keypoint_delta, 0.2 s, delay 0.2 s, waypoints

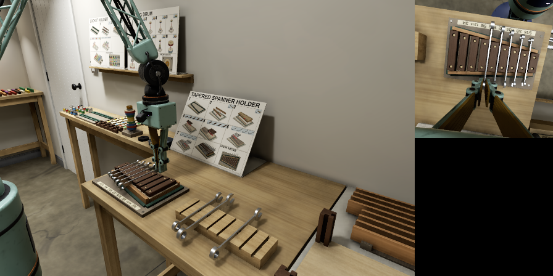R -175 425 865, 0 100 -1, -76 1 65, 6. Base. Camera 481, 0 34 94, 100 1 0

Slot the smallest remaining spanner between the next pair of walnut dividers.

R502500501500500495493500501 B500500500
